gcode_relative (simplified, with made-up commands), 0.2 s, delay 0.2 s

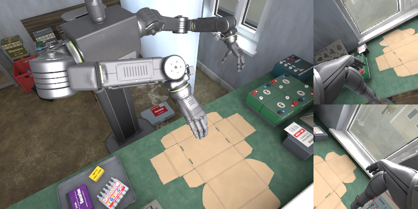R 568 27 1115, 0 0 -100, 100 0 0, 81, tips 13 -10 103, 18 89 104, 3 90 105, -11 90 102, -24 88 86. L 392 487 1006, 0 -19 -98, -100 -8 1, 81, tips 13 10 103, 18 -89 104, 3 -90 105, -11 -90 102, -24 -88 86. Base. Camera 787 -253 1616, -55 36 -75, 62 78 -8

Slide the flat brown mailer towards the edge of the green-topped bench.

T2 G91 G1 X36.5 Y-26.1 Z-34.7 A-1.0 B1.3 C-3.4 S80.6
